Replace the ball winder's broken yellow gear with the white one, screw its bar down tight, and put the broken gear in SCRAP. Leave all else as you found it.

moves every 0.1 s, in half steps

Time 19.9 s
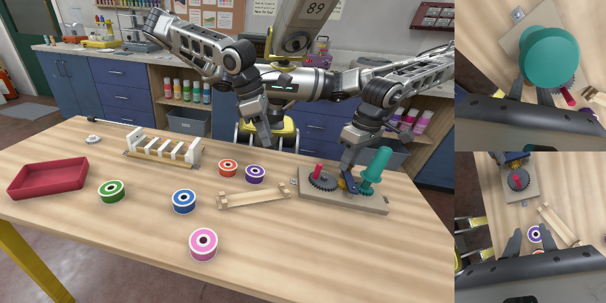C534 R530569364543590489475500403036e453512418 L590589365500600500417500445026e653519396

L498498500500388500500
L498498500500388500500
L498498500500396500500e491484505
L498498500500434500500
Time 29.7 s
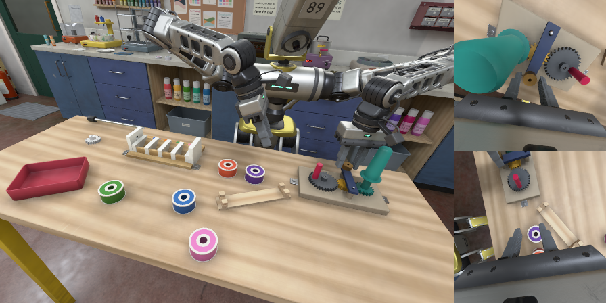C534 R530569364543590489475500403036e453512418 L590588365500600500401500516035e654522396

L500500502500516500465e502508498
L498500500500456500500
L496500499500412502500
L496500499500392502500
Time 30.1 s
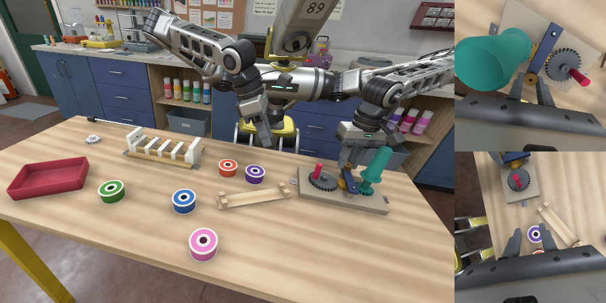C534 R530569364543590489475500403036e453512418 L590588365500600500400500494026e654521396

L496500499500388500500e495482505
L498500500500388500500
L498500500500388502500
L498500500500390500500
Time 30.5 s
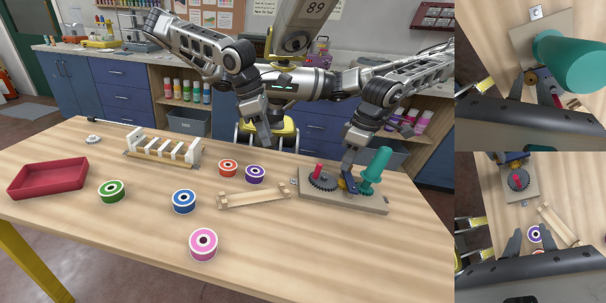C534 R530569364543590489475500403036e453512418 L589588365500600500438500421026e652517397

L500500500500398500500e491482507
L500500500500434500500
L500500502500484500510
L500500502500542500500
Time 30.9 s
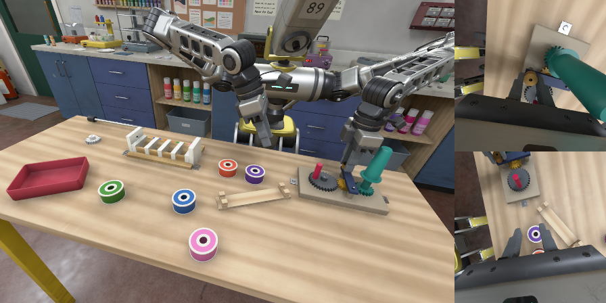C534 R530569364543590489475500403036e453512418 L589588364500600500482500402028e650514398

L501500504500588500500
L502500502498608500500
L502500500498612500500
L502500500500612500500e511526491
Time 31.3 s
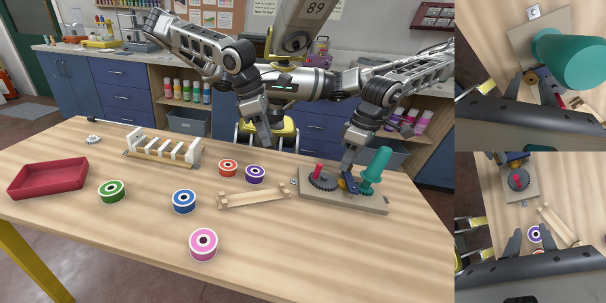C534 R530569364543590489475500403036e453512418 L589588365500600500420500440036e653518397

L500500500500612500500
L502500498500610500500
L502500500500604500500
L500500500500564500500
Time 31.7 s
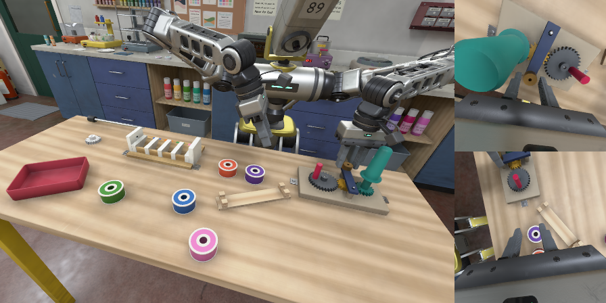C534 R530569364543590489475500403036e453512418 L590588365500600500401500517036e654522396

L500500500500516500464
L500498500500458500500e498498500
L496498499500412500500
L496498499500392500500
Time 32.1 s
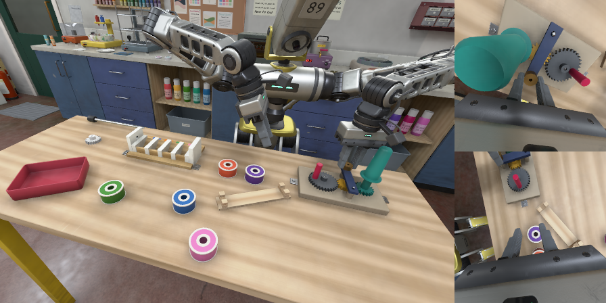C534 R530569364543590489475500403036e453512418 L590588365500600500400500494026e654522396

L496498499500388500500
L498498500500388500500e491482505
L498498500500388500500
L498498500500388500500
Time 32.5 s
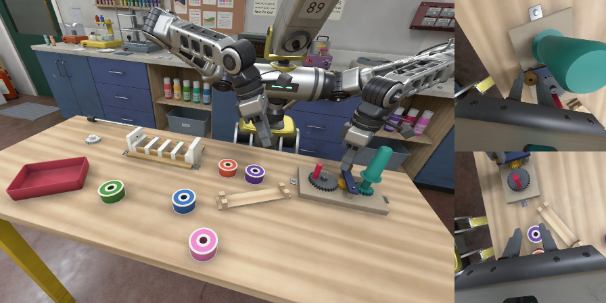C534 R530569364543590489475500403036e453512418 L589588365500600500438500421026e652517397

L500498500500396500500
L500498502500436500500
L500498502500484500510
L499498504500542500500
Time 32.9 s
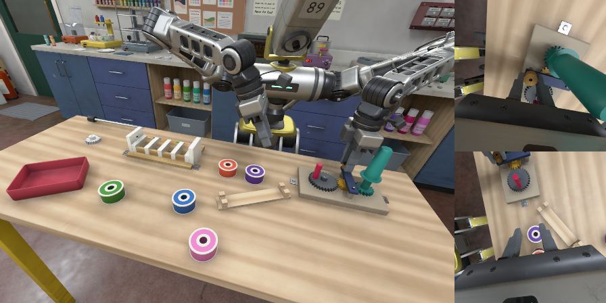C534 R530569364543590489475500403036e453512418 L589588364500600500482500402036e650514398

L502500502500590500500
L502502500500608500500e513528492
L502500500500610500500
L502500502500612500500
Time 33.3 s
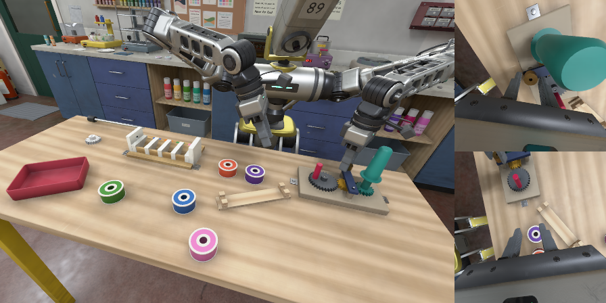C534 R530569364543590489475500403036e453512418 L589588365500600500421500439036e653519397

L500500502500612500500
L500500500500610500500
L502500498500604500500e509522493
L502500498500566500500
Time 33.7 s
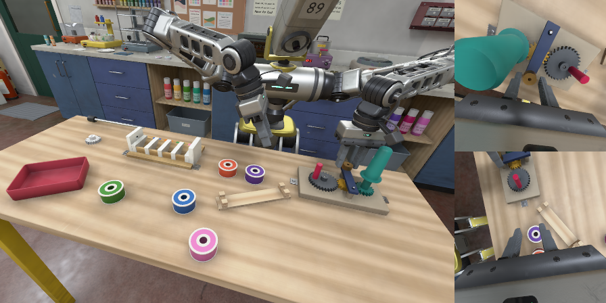C534 R530569364543590489475500403036e453512418 L589588365500600500401500517036e654523395

hold
hold
hold
L498500500500454500465
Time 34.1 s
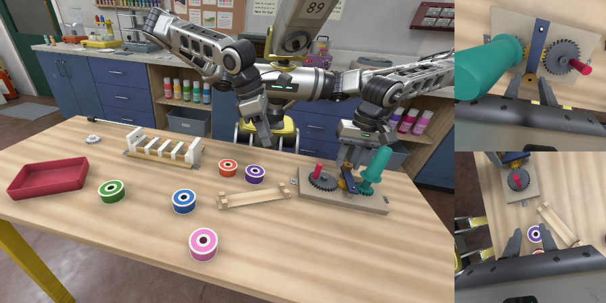C534 R530569364543590489475500403036e453512418 L590588365500600500404500526036e654523395

L498500500500408500500
L498500500498390500500
L496500499498388500500e495484505
L498500500500388502500
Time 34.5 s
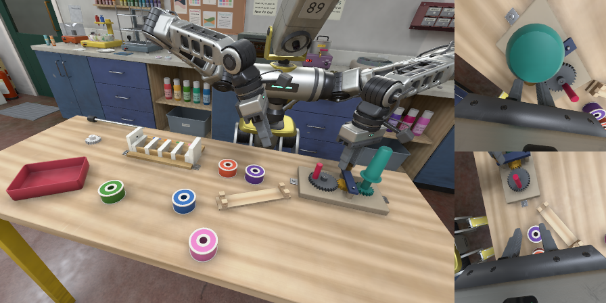C534 R530569364543590489475500403036e453512418 L590588365501600500412501453026e653520396

L498500500500388502500
L498500500500390500500
L498500500500398500500
L500500500500434500500
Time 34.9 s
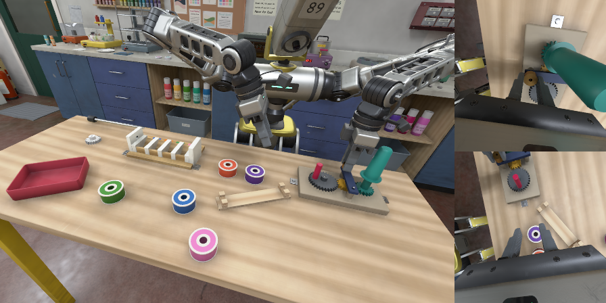C534 R530569364543590489475500403036e453512418 L589588364500600500473500404026e651515398

L500500502500484500510
L500500502500542500500
L500500502500588500500
L502502500500608500500e513526492
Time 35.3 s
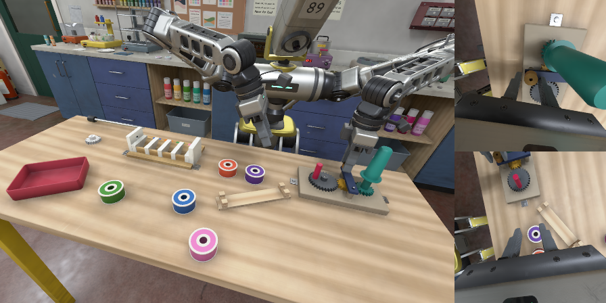C534 R530569364543590489475500403036e453512418 L589588365500600500452500412036e651516397

L502500502500612500500
L502500500500612500500
L500500500500612500500
L502500500500610500500e511524493
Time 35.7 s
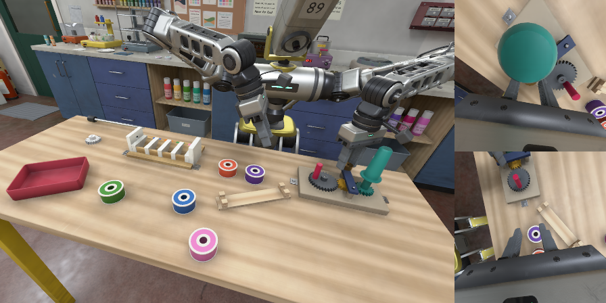C534 R530569364543590489475500403036e453512418 L589588365500600500403500477036e653520396

L502500500500604500500
L500500500500566500500
L500500500500516500465
L500500500500456502500
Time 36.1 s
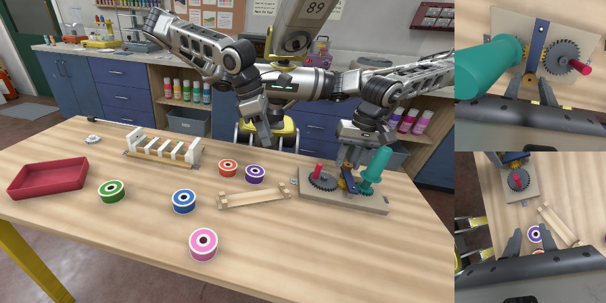C534 R530569364543590489475500403036e453512418 L590588365501600500403501525034e654523395

L498500500500410502500
L496500499500392500500
L496500499500388500500e493484505
L498500500500388500500
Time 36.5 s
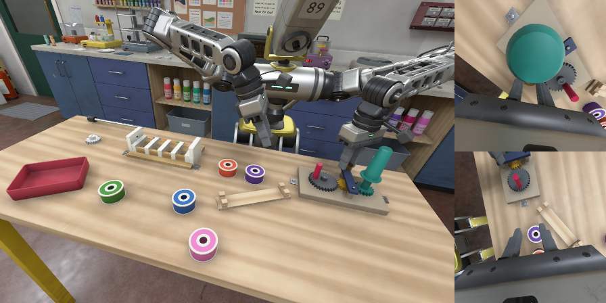C534 R530569364543590489475500403036e453512418 L589588365500600500412500453025e653520396

L498500500500388500500
L498500500500388500500
L498500500500398500500
L500500500500436500500e496492501
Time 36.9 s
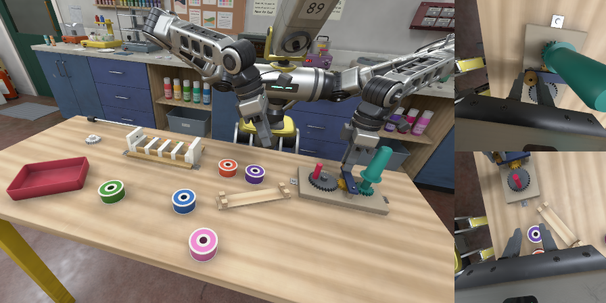C534 R530569364543590489475500403036e453512418 L589588364500600500473500404025e651515398

L500500502500484500510
L500500502500542500500
L499500504500588500500
L502500502500608500500
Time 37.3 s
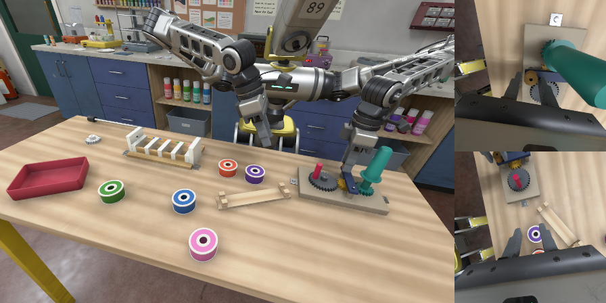C534 R530569364543590489475500403036e453512418 L589588365500600500452500412035e652517397

L502500500500612500500
L502500500500612500500
L502500500500610500500e511524493
L502500500500610500500
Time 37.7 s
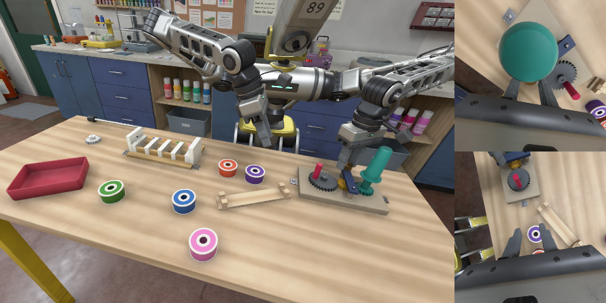C534 R530569364543590489475500403036e453512418 L589588365500600500403500477035e654521396

L502500500500604500500
L500500500500566500500
L500500500500516500465
L500500500500456500500
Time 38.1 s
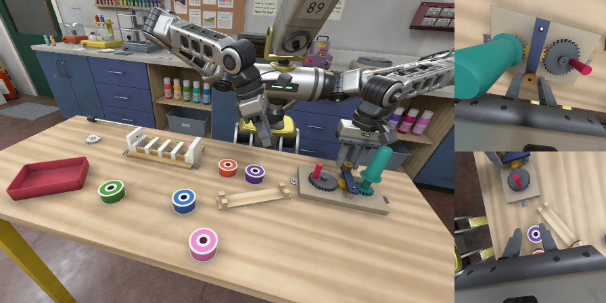C534 R530569364543590489475500403036e453512418 L590588365501600500403501525026e654523395

L496500501500412502500e496490503
L496500499500392502500
L496500499500388502500
L496500499500388500500
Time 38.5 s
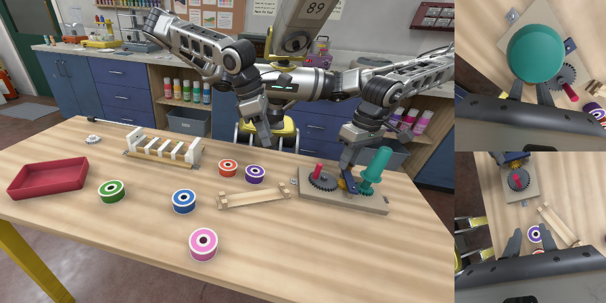C534 R530569364543590489475500403036e453512418 L589588365500600500412500453025e653519396

L498500500500388500500e493484505
L498500500500390500500
L498500500500398500500
L500500502500434500500
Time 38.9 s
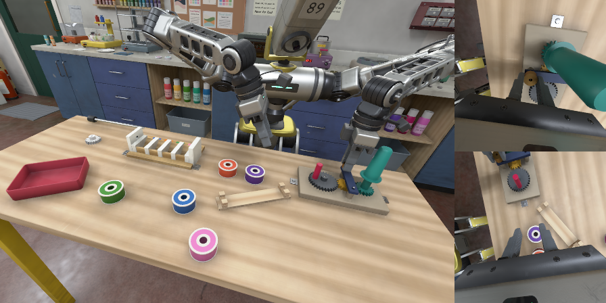C534 R530569364543590489475500403036e453512418 L589588364500600500473500404025e651515398

L500500502500484500510
L499500504500544500500
L500500502498588500500
L502500500500608500500
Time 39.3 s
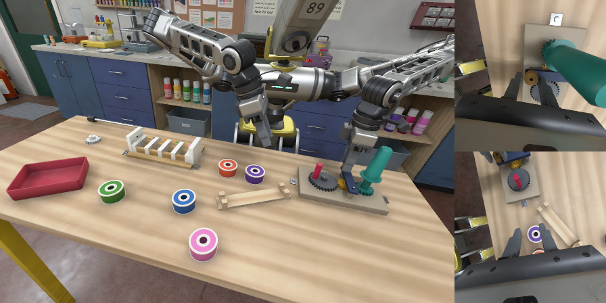C534 R530569364543590489475500403036e453512418 L589588365500600500452500412035e651516397

L502500500500612500500e513526492
L502500500500610500500
L502500500500610500500
L502500500500612500500
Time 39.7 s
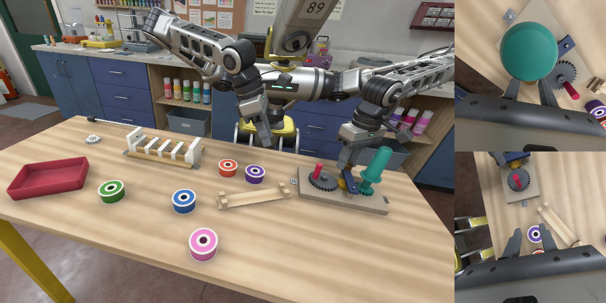C534 R530569364543590489475500403036e453512418 L589588365500600500403500477035e654521396

L500500500500604500500
L500500500500564500500e505516495
L500500500500516500465
L500500500500458500500
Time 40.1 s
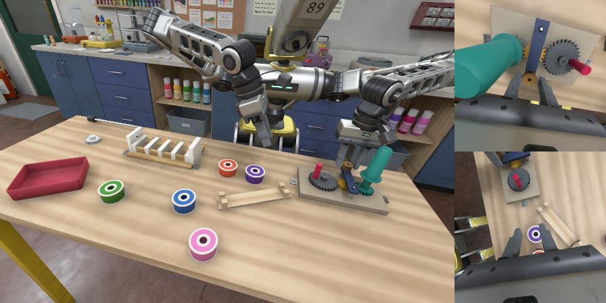C534 R530569364543590489475500403036e453512418 L590588365500600500403500525033e655524395

L498500500500412500500
L496500501500392502500
L496500501500386502500
L496500501500386500500e490484503
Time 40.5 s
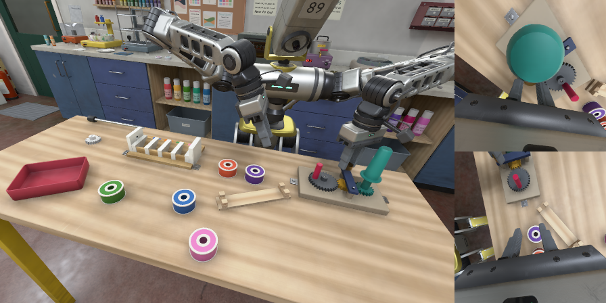C534 R530569364543590489475500403036e453512418 L590588365500600500411500454026e653519396

L498500502500388500500
L498500500500388502500
L498498500500396500500
L498498502502436500500
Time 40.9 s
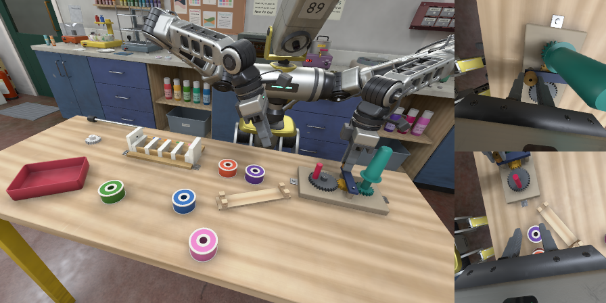C534 R530569364543590489475500403036e453512418 L589588365500600499473500404026e651515398

L500496502502478500500
L500496502500496500500
L500494502500500500500
hold
